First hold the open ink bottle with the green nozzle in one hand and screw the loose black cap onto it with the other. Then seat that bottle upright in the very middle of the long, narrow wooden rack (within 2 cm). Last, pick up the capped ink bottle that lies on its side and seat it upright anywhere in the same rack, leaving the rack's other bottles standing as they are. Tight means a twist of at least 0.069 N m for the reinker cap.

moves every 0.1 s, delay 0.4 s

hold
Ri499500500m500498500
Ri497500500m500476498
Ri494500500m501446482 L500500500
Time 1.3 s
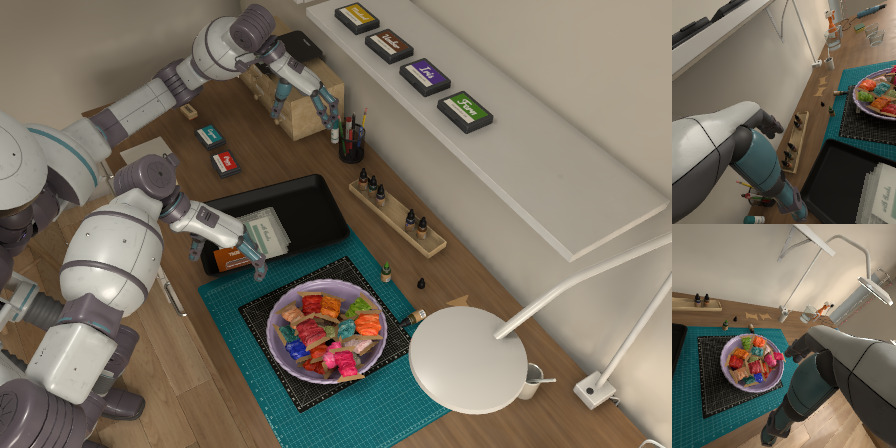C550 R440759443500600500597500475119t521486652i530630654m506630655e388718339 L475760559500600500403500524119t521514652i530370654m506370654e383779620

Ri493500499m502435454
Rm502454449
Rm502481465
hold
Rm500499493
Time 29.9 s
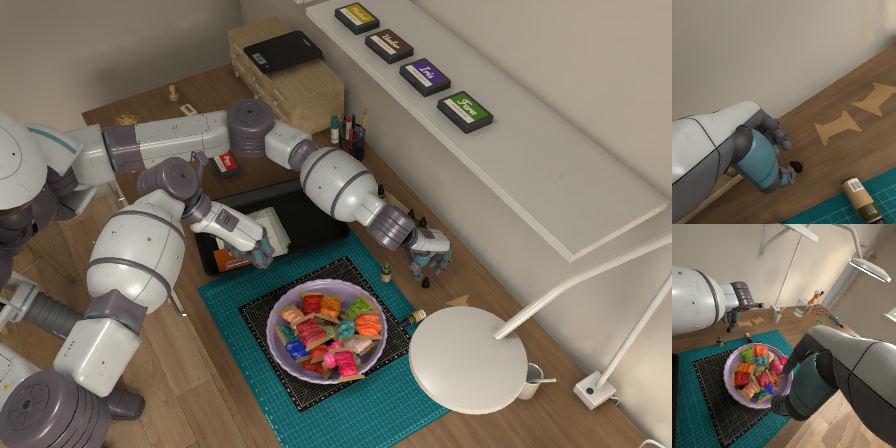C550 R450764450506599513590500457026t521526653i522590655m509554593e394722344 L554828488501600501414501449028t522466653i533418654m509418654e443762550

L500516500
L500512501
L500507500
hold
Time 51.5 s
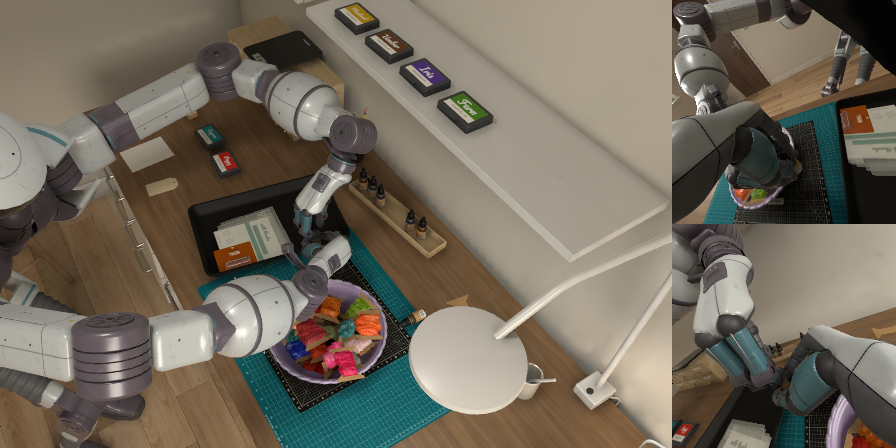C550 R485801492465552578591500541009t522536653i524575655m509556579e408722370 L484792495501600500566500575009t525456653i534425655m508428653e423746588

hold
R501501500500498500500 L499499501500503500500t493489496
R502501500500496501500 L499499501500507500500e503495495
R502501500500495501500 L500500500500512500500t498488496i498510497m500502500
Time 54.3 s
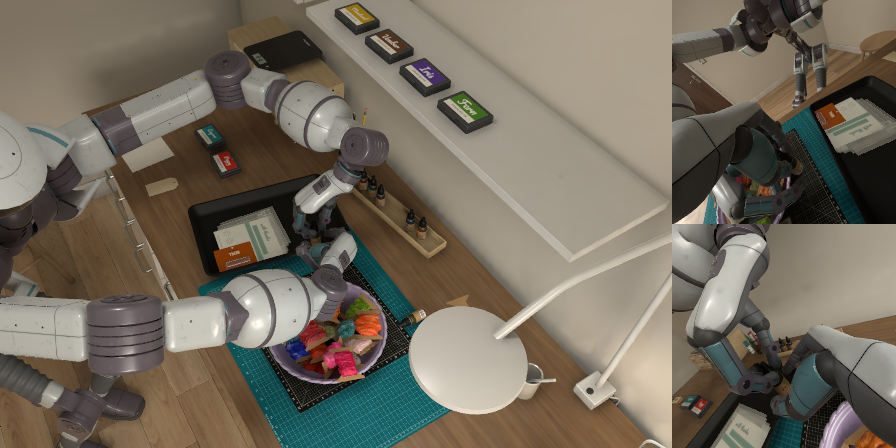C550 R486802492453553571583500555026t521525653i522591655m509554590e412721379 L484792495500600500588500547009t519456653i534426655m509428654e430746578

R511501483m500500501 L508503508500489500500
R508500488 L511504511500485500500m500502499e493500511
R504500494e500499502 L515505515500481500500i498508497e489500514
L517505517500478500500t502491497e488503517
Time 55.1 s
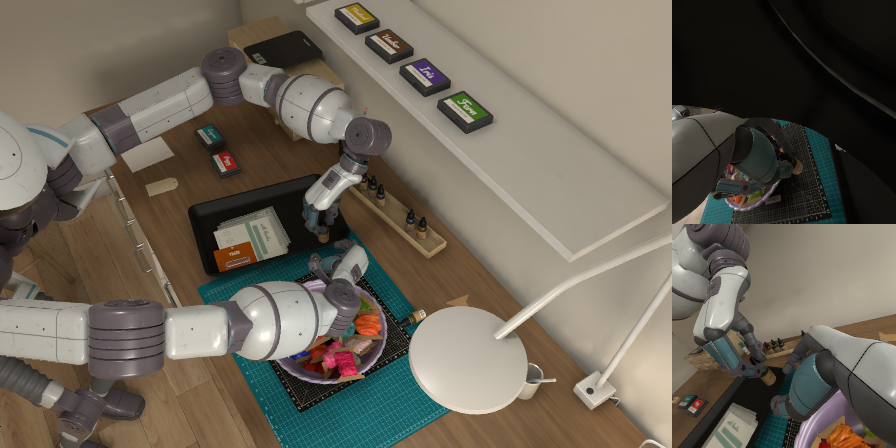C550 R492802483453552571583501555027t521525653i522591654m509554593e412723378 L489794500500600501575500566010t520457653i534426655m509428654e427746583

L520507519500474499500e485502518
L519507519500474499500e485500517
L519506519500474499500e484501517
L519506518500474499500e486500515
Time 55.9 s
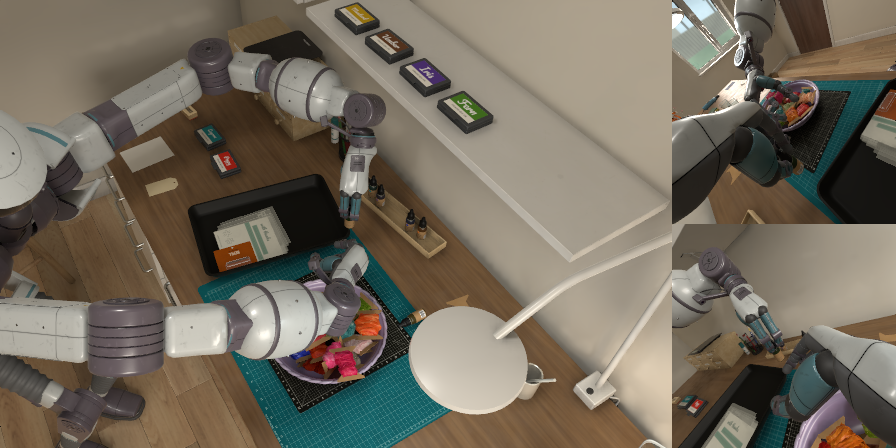C550 R492802483453552571583501555027t521525653i522591654m509554593e412722379 L506799516499600501507499600009t521456653i534426655m509428654e416749597

L519507519500474499500e490497510
L519506518500474499500e491495508
L519506519500474499500e492497506
L520507519501474499500t503488497i498510497m500504498e495497504
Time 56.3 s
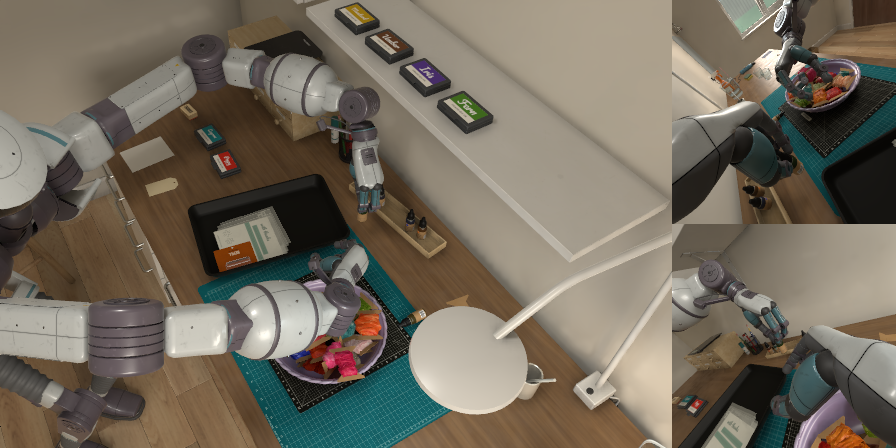C550 R492802483453552571583501555027t521525653i522591654m509554593e412722379 L514802525499600501468499595009t521456653i534426655m509428654e411749602

L520507519501474499500e497497502
L520506517501474499500e497495501
L519507518501474499500e500495499
L519506518501474499500e501495498
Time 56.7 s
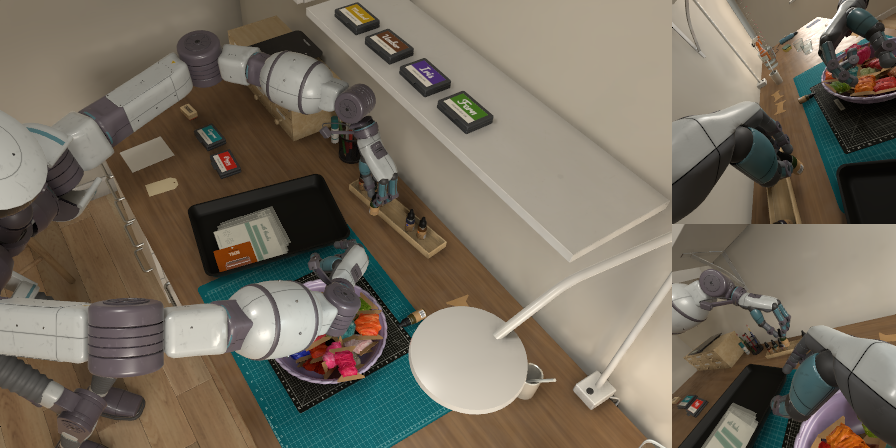C550 R492802483453552571583501555027t521525653i522591654m509554593e412722379 L522805533499600500435499576009t521456653i534426655m509428654e407748605

L519507518501474499500e505496495
L519507516501476499500e507496493
L514513513501482499500e508499493
L509519508501488499500
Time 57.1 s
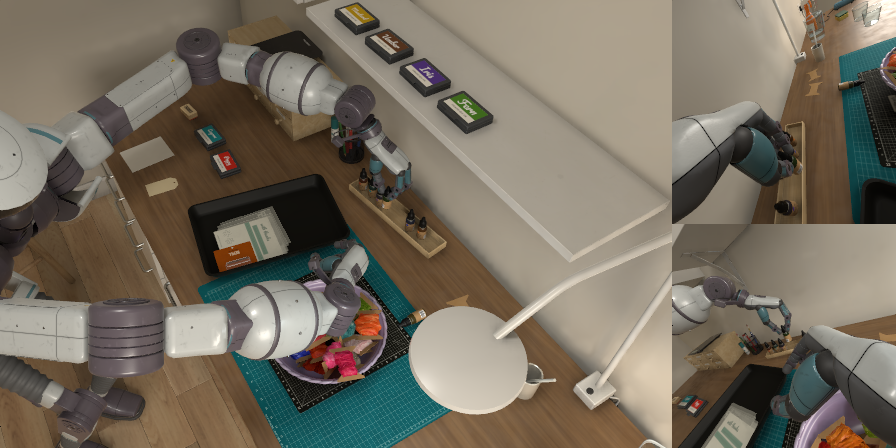C550 R492802483453552571583501555027t521525653i522591654m509554593e412722379 L532808542499600500409499541009t522457653i534426655m509429654e407747605

L504519504501494499500
L501514501t502489497i498509497m500502500
L500507500t501492498i498507498m500501500
hold
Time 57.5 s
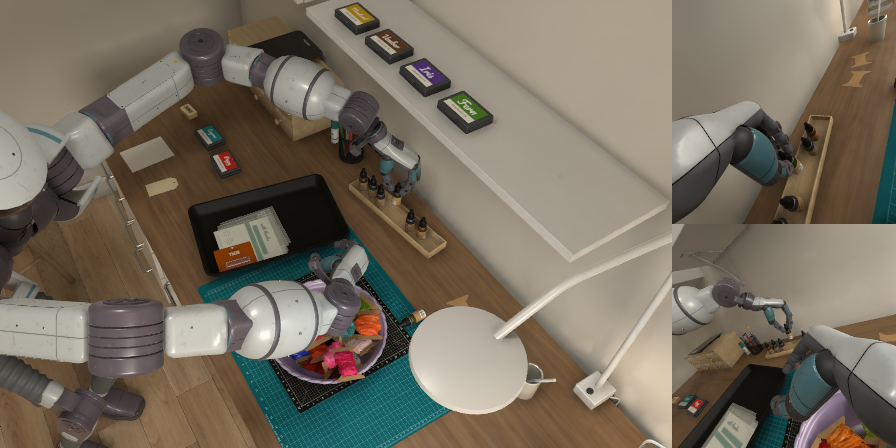C550 R492802483453552571583501555027t521525653i522591654m509554593e412722379 L538813549499600500401499511009t522457653i534426655m509429654e410745602

Li499508497
Li499508497m500501499
hold
hold
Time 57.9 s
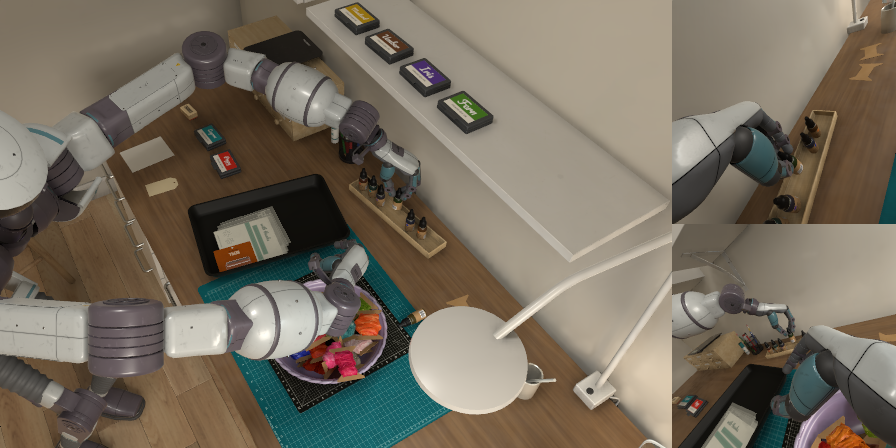C550 R492802483453552571583501555027t521525653i522591654m509554593e412722379 L539818549500600500400500507010t522457653i533425655m509429654e411747602

hold
L500505500
L500511501
L500514501
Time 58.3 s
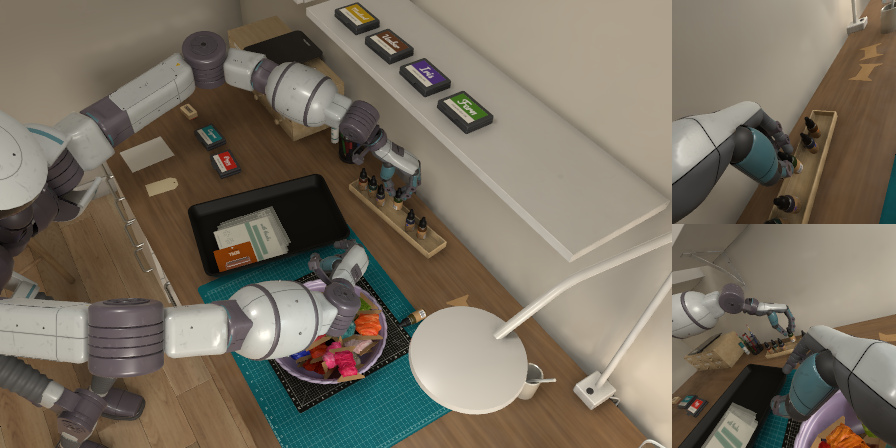C550 R492802483453552571583501555027t521525653i522591654m509554593e412722379 L539818549500600500400500508010t522457653i534426654m509429654e411747602

L500515501
L500514501
L500511501e501499499
L500509500e502498498
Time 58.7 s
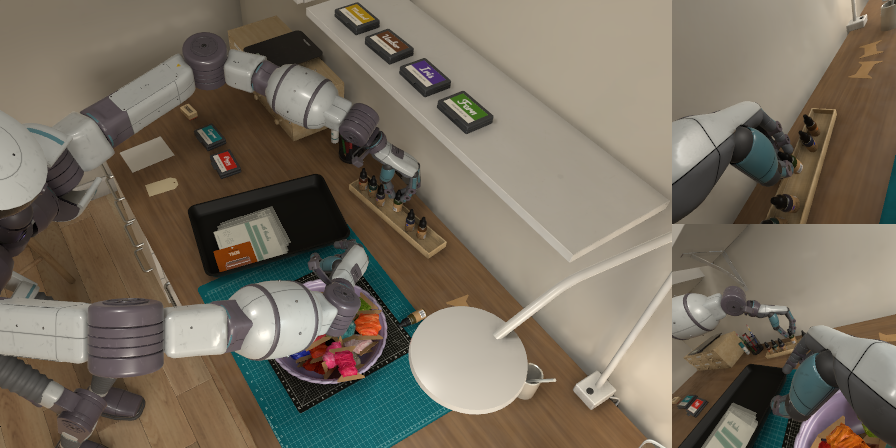C550 R492802483453552571583501555027t521525653i522591654m509554593e412722379 L539821550500600500400500508010t522457653i534426654m509428654e411748602

L500507500e501500499
L500505500e500502500
Lt502489497e500501500
Lt502488496i498508497
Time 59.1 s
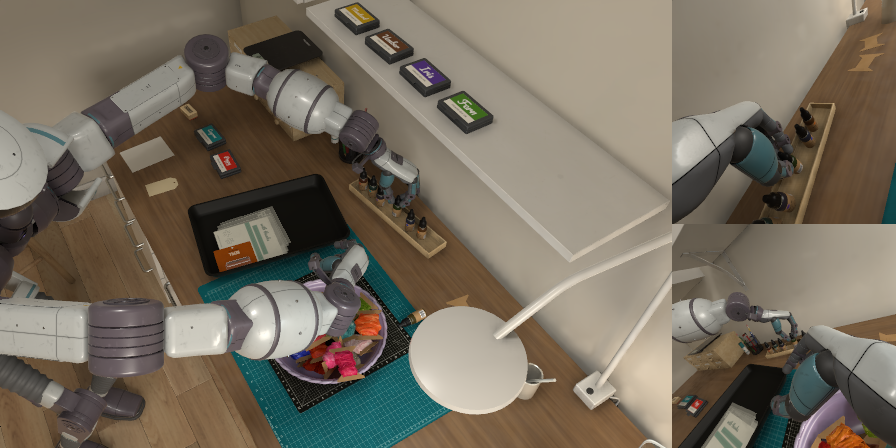C550 R492802483453552571583501555027t521525653i522591654m509554593e412722379 L539826550500600500400500508010t522457653i534426654m509428654e411749601

Lt502487496i498509497m500502499
hold
Lt502491498i499507498
Lt501497499i500502499m500501500
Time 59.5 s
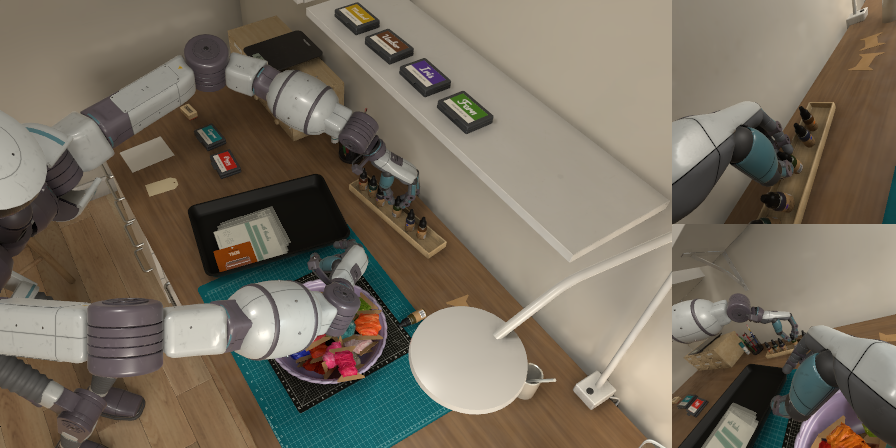C550 R492802483453552571583501555027t521525653i522591654m509554593e412723379 L539827550500600500400500507009t522457653i534426654m509429654e412749601

Lt500501500i500499500m500499500
hold
Lt500501500i499499500m500498500
Li500499500
Lt500503500i500496500m500496500
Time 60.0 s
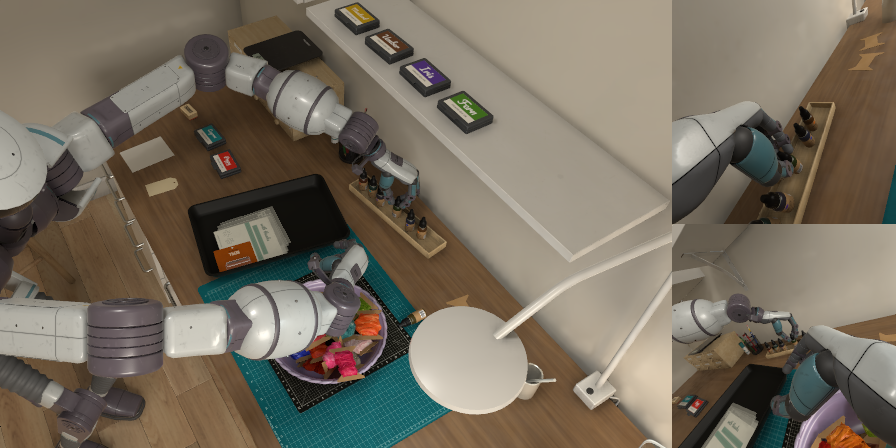C550 R492802483453552571583500555027t521525653i522591654m509554593e412722379 L539827550500600500400500508010t522457653i534426654m509428654e412749601

Lt500508500i500492500m500491501
Lm500491501
L500500500t500504500i500497500m500495500
Lm500499500
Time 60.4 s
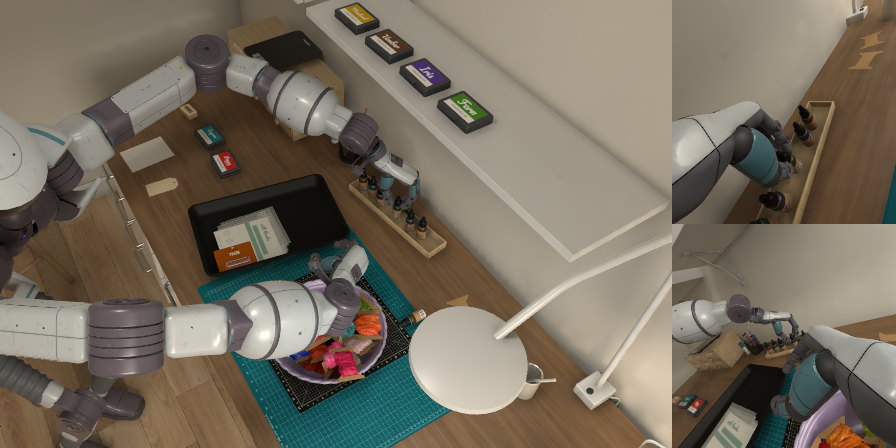C550 R492802483453552571583501555027t521525653i522591654m509554593e412722379 L539828550500600500400500508014t521459653i534424654m509426654e412749601

Li500501500
L500498500
L500492500
L500485500
L500477500
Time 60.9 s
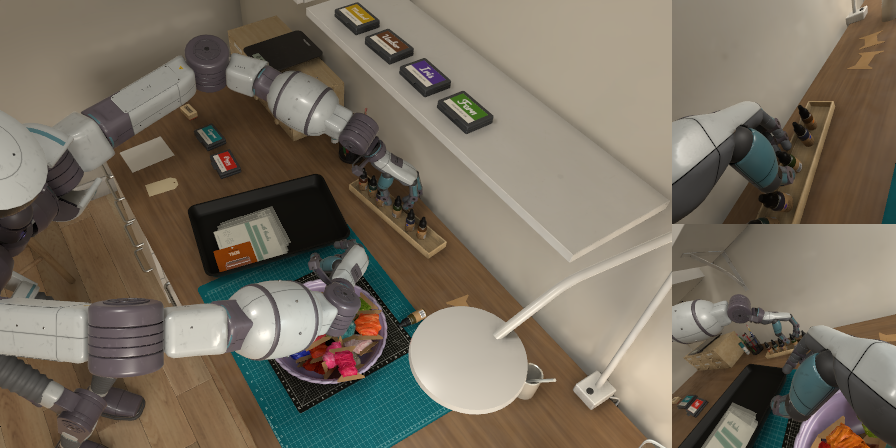C550 R492802483453552571583501555027t521525653i522591654m509554593e412722379 L539828550500600500400500508029t521466653i534417654m509418654e412749601

L499472500
L500469500
L500471500
L500478500e500492499
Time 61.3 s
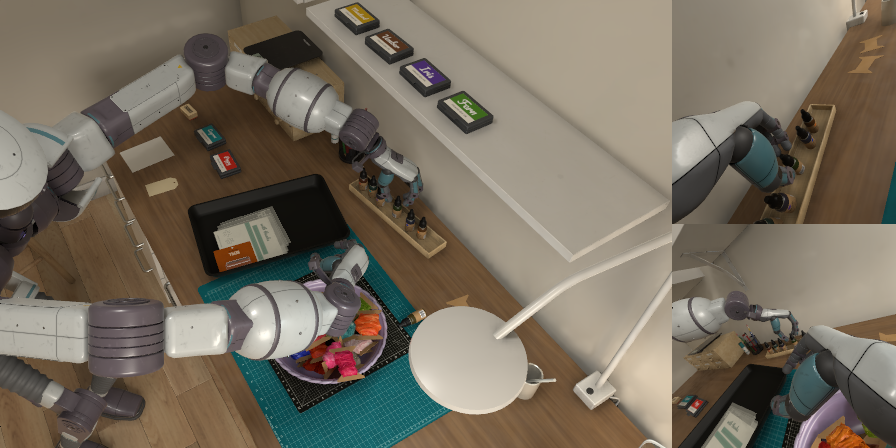C550 R492802483453552571583501555027t521525653i522591654m509554593e412722379 L539823550500600500400500508028t521466653i534418654m509418654e411749601

L500486500e500493499
L500493500
L500499500
hold
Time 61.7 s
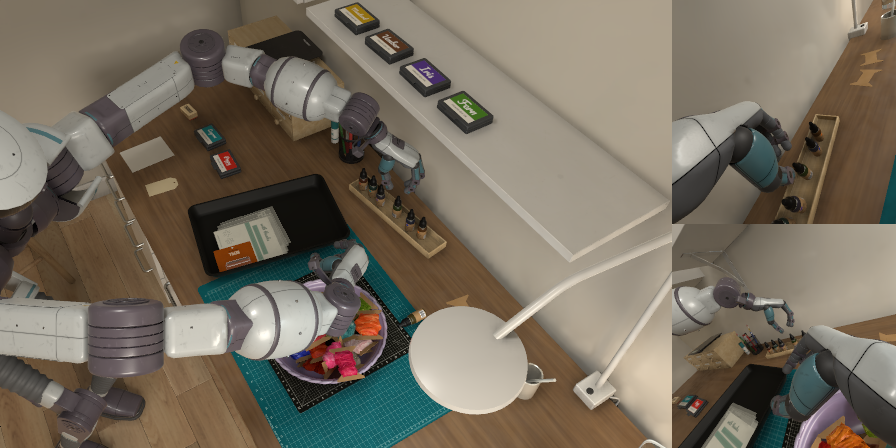C550 R492802483453552571583501555027t521525653i522591654m509554593e412722379 L539811550500600500400500508028t521466653i534418654m509418654e410746602

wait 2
Lt500506501i499492502m500505497
Lt500521503i497476504m498521481
Lt500533502i493464501m499527460
Lt501538497i491466496m500518454
Lt501527496i493478495m501506466
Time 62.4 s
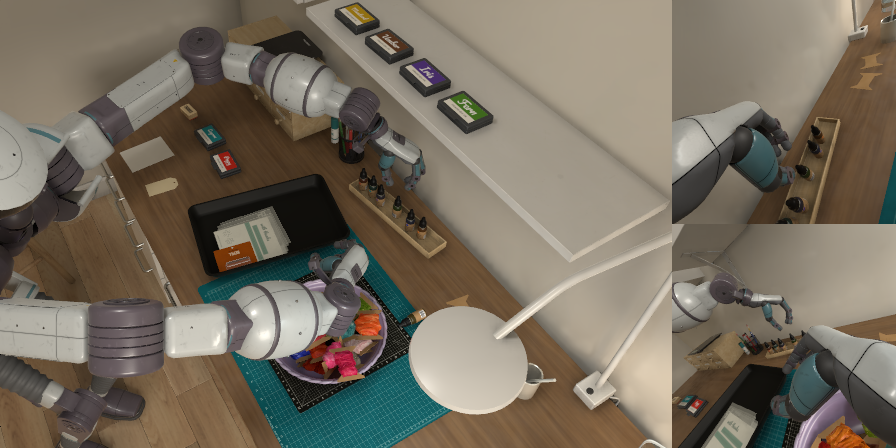C550 R492802483453552571583501555027t521525653i522591654m509554593e412722379 L539808550500600500400500508028t521466653i534418654m509418654e410744602

Li494490496m501501484
Lm501502492
Lm500500494
Li500499500m500499496
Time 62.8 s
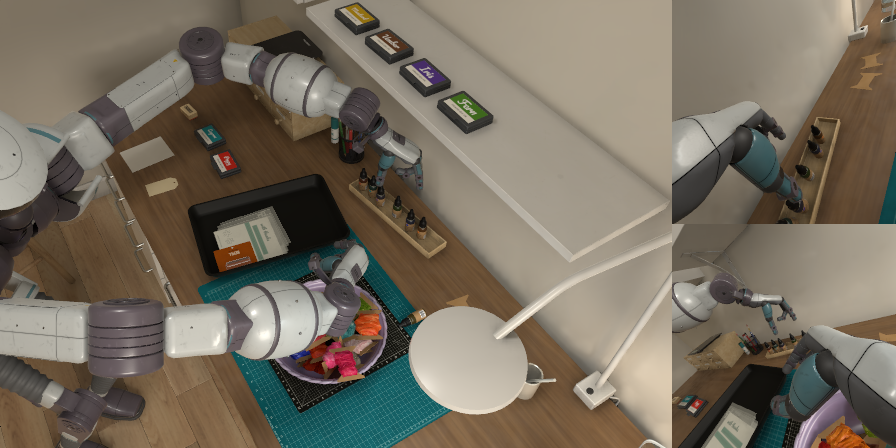C550 R492802483453552571583501555027t521525653i522591654m509554593e412722379 L539808550500600500400500508066t521499655i527381656m508445613e410744602

R498500499 L500500498500499500500t499492501i500510502
R493500498 L500500495499496500500t499488501i500514502
R486500496501500499500 L500500489499492500500t500487501i500515501
R479500494 L500500483498488500500t500489500i500511500
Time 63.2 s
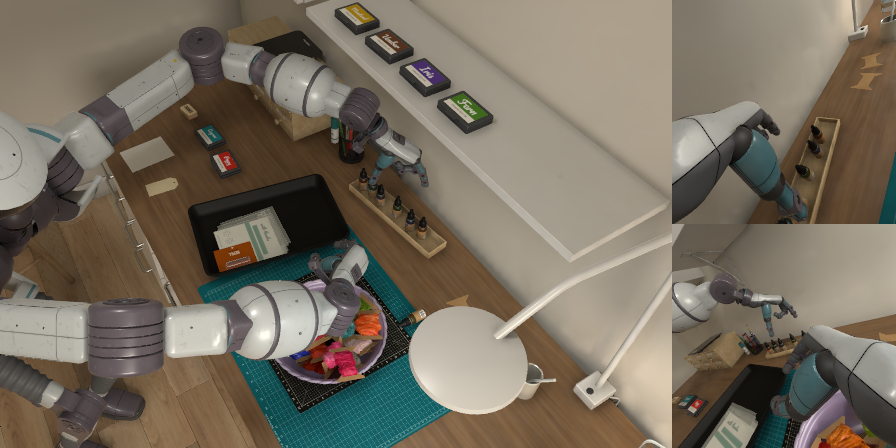C550 R492802483453552571583501555027t521525653i522591654m509554593e412722379 L539808550500600500400500508084t522513652i521371652m508447595e410744602

R472500491 L501500476497483500500t500489500i500510500
R464499489 L501501470497479500500t500489500i500510500e514490483
R458499488 L500502466496476499500t500489500i500511500
R455499487 L500500463496475498500t500489500i500511500
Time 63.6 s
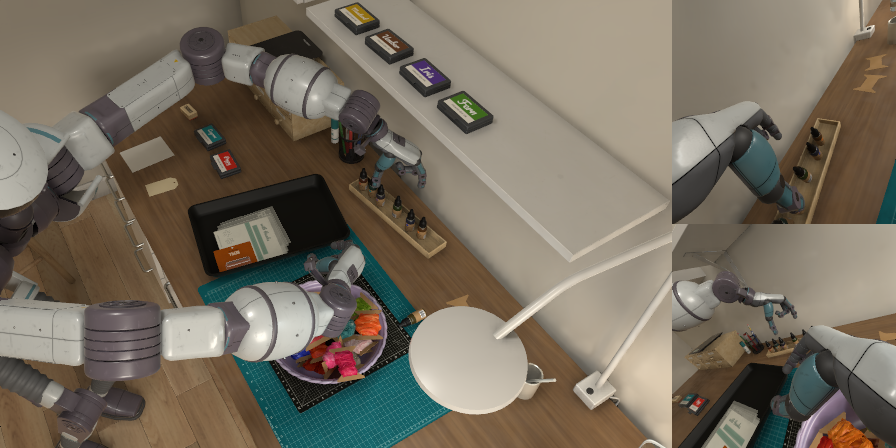C550 R489802482453552571583500555027t521525653i522591654m509554593e410722376 L539808547500600499400500501066t521502653i521385654m508446593e411744601

R455500486 L500501463496474498500t500489500i501511500
R455500486 L501502463497474498500t500490500i500505500e522492469
R455500487 L501503463497474498500t500498500i500504500e524491464
R457499487 L500502463497474497500t500498500
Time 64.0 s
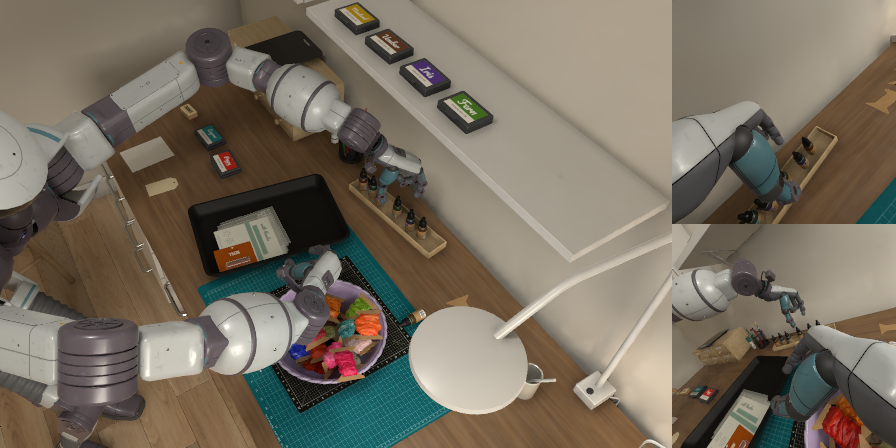C550 R474802478454552572584499555027t521525653i522591654m509554593e404717364 L540809535502600493404500472046t521488653i521399654m508446593e416741595

R461499489 L500503463497474497500t500498500
R466500491 L500504462498474497500t500499500
R475500493 L500505462498474496500t501494499i501508499m500500498e523500454
R483501494 L500506461498474496500t500499500i500501500m500501500e523500449
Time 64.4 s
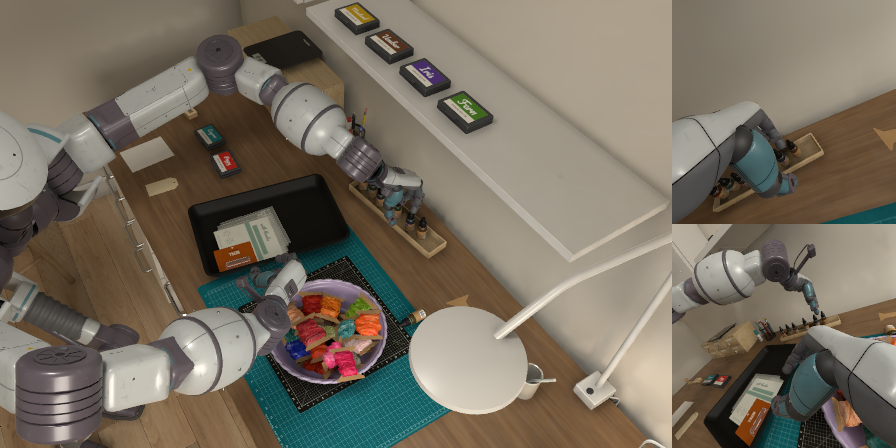C550 R454802472454552572584499555027t521525653i522591654m509554593e394715349 L540810519508599489422500437030t521477653i522408654m508446593e426738582

R489501497 L500506462499474496500t500495500i500504500m500500499e521503448
L500505461500474496500t500501501i500497501m500500501e519507444
R499500500 L500508461500474496500e517511442
L501507461500474496500e514511439
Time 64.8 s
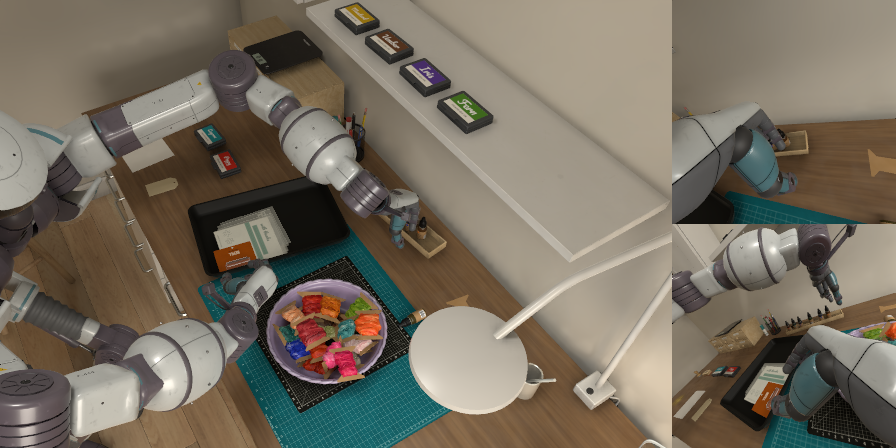C550 R440802468454552572584499555027t521525653i522591654m509554593e386714340 L541811503518598490452500412026t522475653i522411654m508446592e436738564

L501508462501474496500t500501500e511516437
L501507461501475495500e508516434
L500508461502475495500
L501506462502475495500
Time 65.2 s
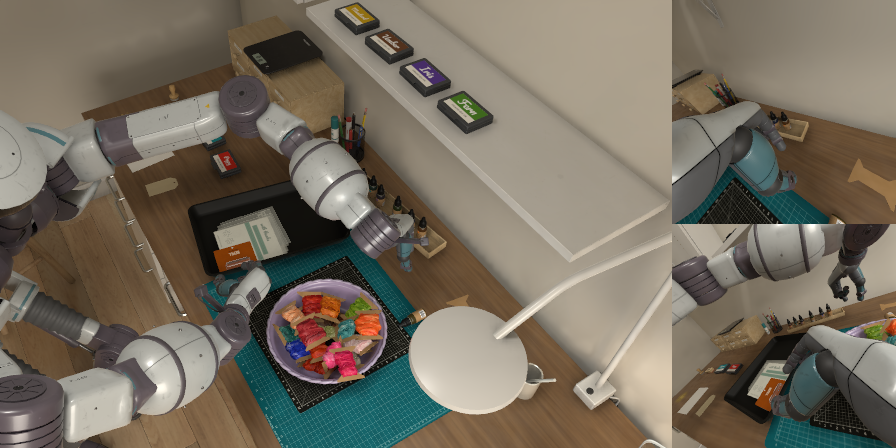C550 R437802467453552571583499555027t521525653i522591654m509554593e385714338 L541813487528596497489500401025t522473653i522411655m509446592e444741541

L500511467502479496500
L500517476502485497500
L501520487501491498500
L501518496
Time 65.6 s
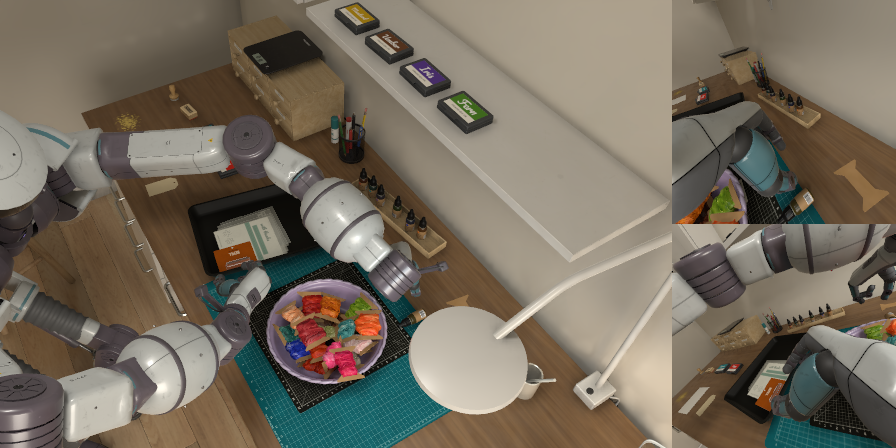C550 R437802467453552571583500555027t521525653i522591654m509554593e385713338 L542816471533594510528500404026t522474653i522410655m509446593e448748512

L500511500
L500504501
L500501500500500500500
hold
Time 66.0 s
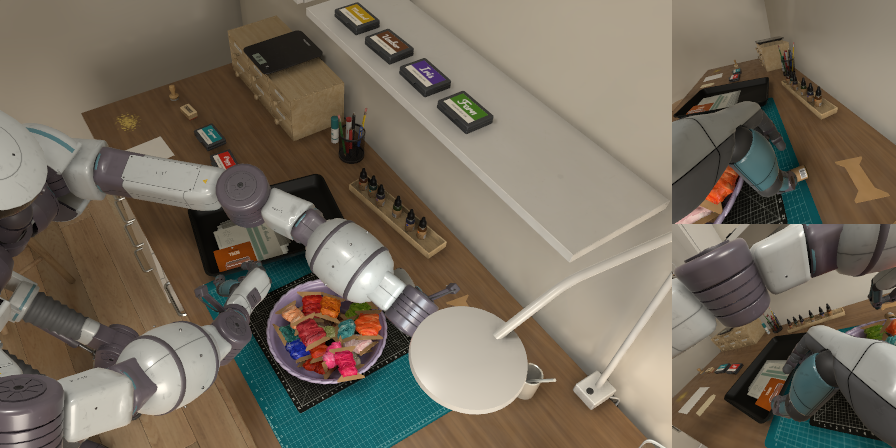C550 R437802467453552571583500555027t521525653i522591654m509554593e385714338 L542822461533592519549500413026t521474653i522410655m509446593e445759487

hold
L500504501
L500509500
L500515500
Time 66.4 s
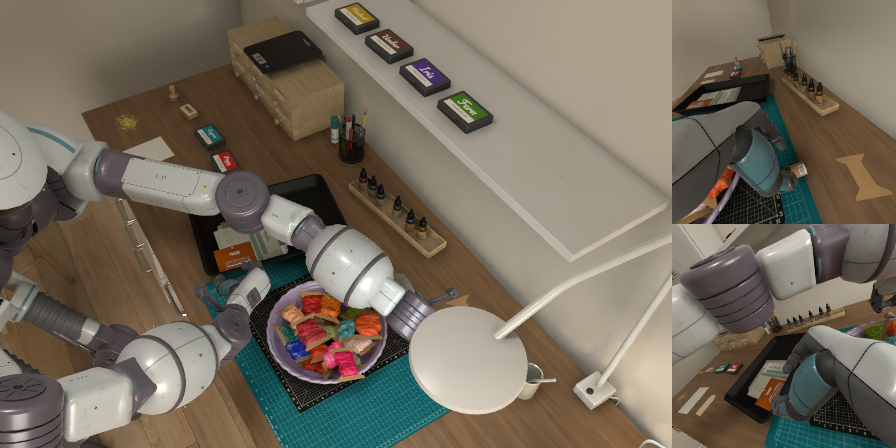C550 R437802467453552571583500555027t521525653i522591654m509554593e385714338 L542825460534592520551500414026t522474653i522410655m509446593e445761486

L500518499
L500520499
L500519499
L500516500
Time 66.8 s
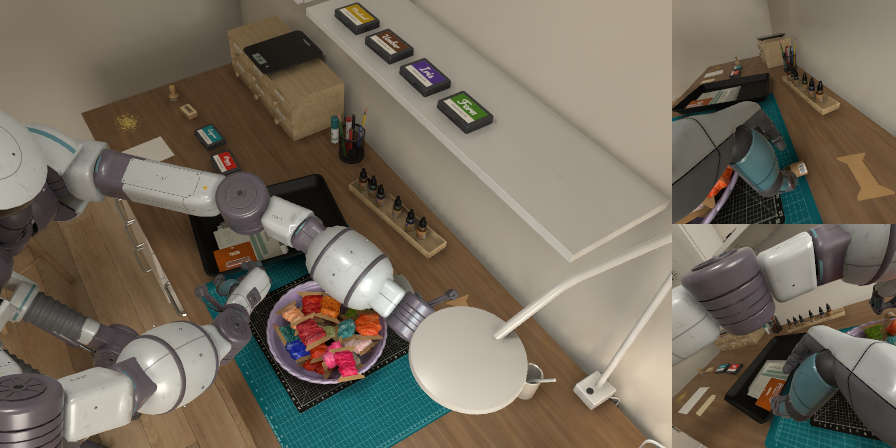C550 R437802467453552571583500555027t521525653i522591654m509554593e385714338 L542827460533592520551500414026t522474653i522410655m509446593e445762486

L500511500
L500506500
hold
hold
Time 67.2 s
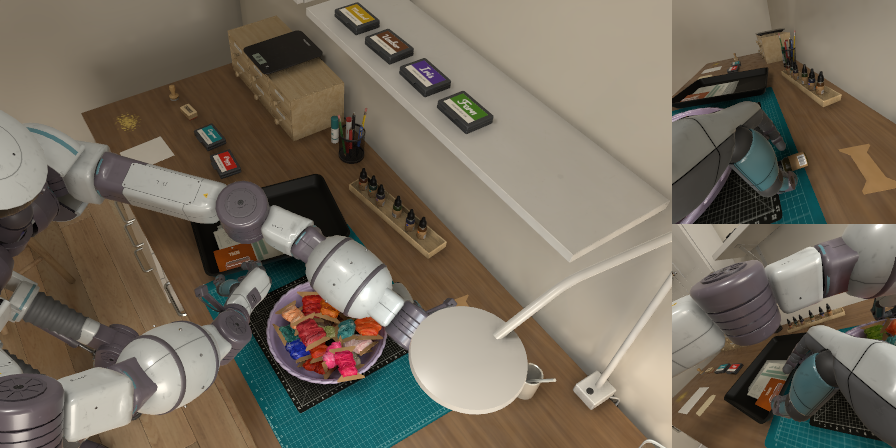C550 R437802467453552571583500555027t521525653i522591654m509554593e385714338 L542836460533592520551500414026t522474653i522410655m509446593e444768484

Lt499500500
hold
L501502501
L502502502t499498500i500503500
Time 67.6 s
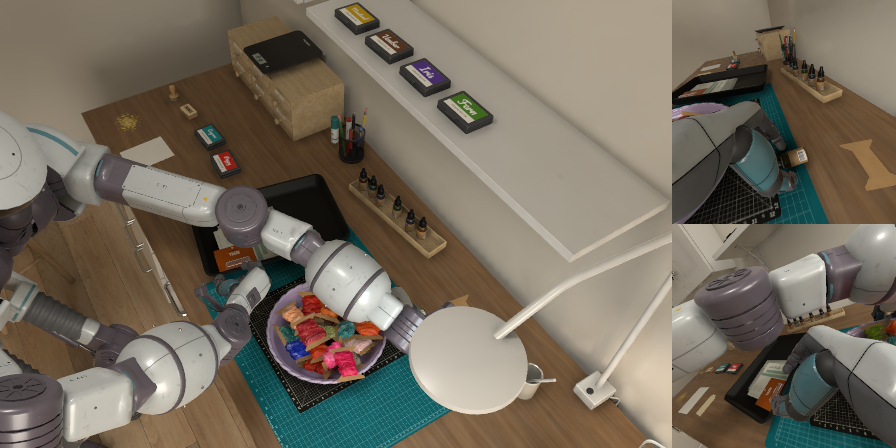C550 R436802467453552571583500555027t521525653i522591654m509554593e385714338 L542838460534592520551500414026t522474653i522410655m509446593e444769483

Lt500495500i500506500
Lt501492500i501509500
Lt500489500
Lt500494500i501506500
Lt499495500i500504500
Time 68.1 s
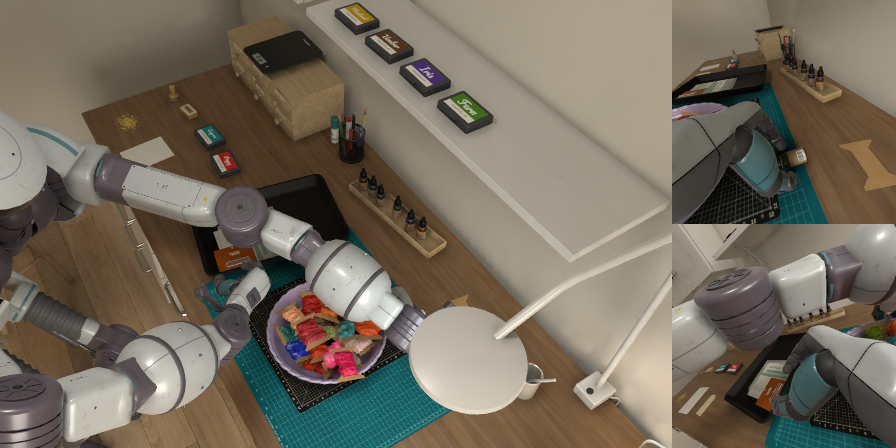C550 R436802467453552571583500555027t521525653i522591654m509554593e385714338 L542838460534592519551500414024t521474653i523412655m509446593e444769483

Lt499495500
Lt500492498i501508498m500500499
L500503501t500485495i502515495m500500496
Lt500485495i502515495
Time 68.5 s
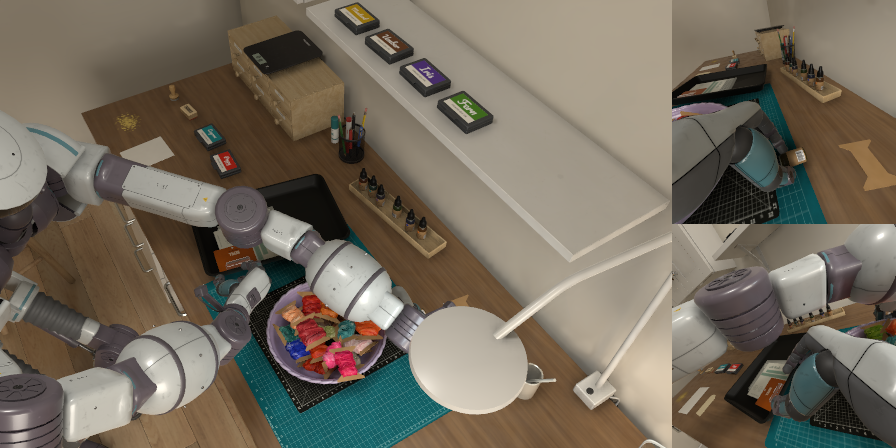C550 R437802467453552571583500555027t521525653i522591654m509554593e385714338 L542838460534592519551500414013t522466654i524421655m509446593e444769483

L500501501t500486496i502513496m500500496
L500497501t501481495i503517495m500500496
L500491501t501479494i503519494m500500496e501490502
L500481500t501485496i502514496m500500496
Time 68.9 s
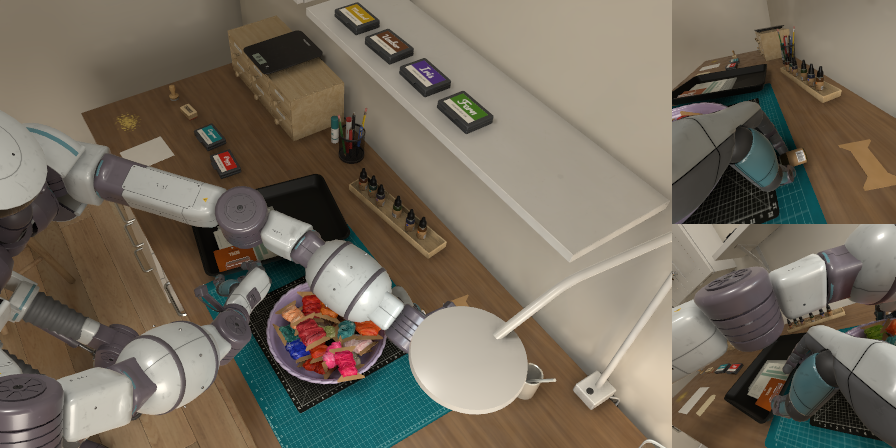C550 R437802467453552571583500555027t521525653i522591654m509554593e385714338 L542838460534592519551500414009t522464653i524424654m509446590e444770483

L500472501500501500500t502489498i502511497m500500496
L501469505498505503500t502492499i501508498m500500496
L504471511497510507500t502493499i501507498m500500496
L506482517496515510500t502492498i501508498m500499497
